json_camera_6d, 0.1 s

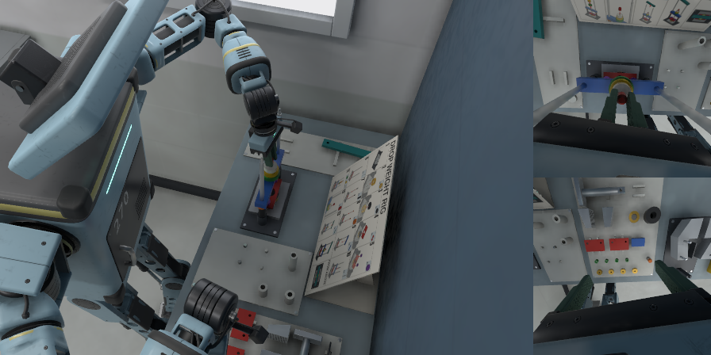R -93 334 902, -1 58 81, -9 81 -58, 110. L 13 -51 1234, 13 63 77, -43 73 -53, 17. Base. Camera 1182, 1 -58 -81
{"right": {"position": [-0.093, 0.334, 0.902], "rotation": [0.996, 0.080, -0.050, -0.094, 0.810, -0.579], "gripper": 0.110}, "left": {"position": [0.013, -0.051, 1.234], "rotation": [0.893, 0.258, -0.368, -0.429, 0.733, -0.528], "gripper": 0.017}, "base": [0.000, 0.000, 0.000]}

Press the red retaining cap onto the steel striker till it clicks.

{"right": {"position": [-0.093, 0.334, 0.902], "rotation": [0.996, 0.080, -0.050, -0.094, 0.810, -0.579], "gripper": 0.110}, "left": {"position": [0.013, -0.048, 1.239], "rotation": [0.893, 0.258, -0.368, -0.429, 0.734, -0.527], "gripper": 0.000}, "base": [0.000, 0.000, 0.000]}
